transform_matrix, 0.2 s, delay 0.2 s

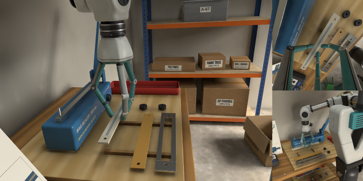R 496 49 82, 0 0 -100, -100 0 0, 27, tips 0 -23 200, 17 10 199, -15 10 199. Base. Camera 351 551 349, 18 -91 -36, -98 -17 -6
matrix: 0.004 -1.000 0.003 0.496 -1.000 -0.004 0.001 0.049 -0.001 -0.003 -1.000 0.082; gripper: 0.027; thumb: 0.000 -0.023 0.200; index: 0.017 0.010 0.199; middle: -0.015 0.010 0.199
base: 0.000 0.000 0.000

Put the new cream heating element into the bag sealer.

matrix: 0.013 -1.000 0.002 0.561 -1.000 -0.013 0.001 0.023 -0.001 -0.002 -1.000 0.145; gripper: 0.012; thumb: 0.000 -0.015 0.197; index: 0.016 0.005 0.198; middle: -0.013 0.004 0.198
